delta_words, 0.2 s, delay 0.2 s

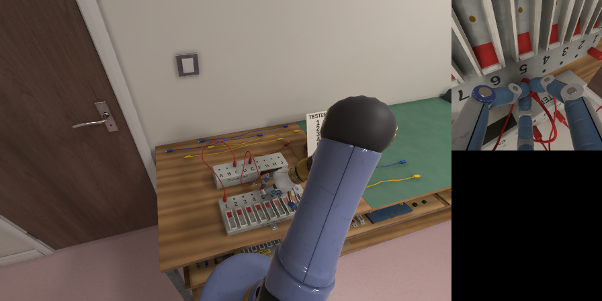R 148 657 462, -55 81 20, -76 -59 29, 2, tips 0 -4 142, 11 5 144, -11 3 145. Base. Head -15 44. Camera 1509, 0 69 72, 100 0 0

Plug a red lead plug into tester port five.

R left 1 down 3 tipaway 0 close 2t499500500i496499498m505500497 B500500500
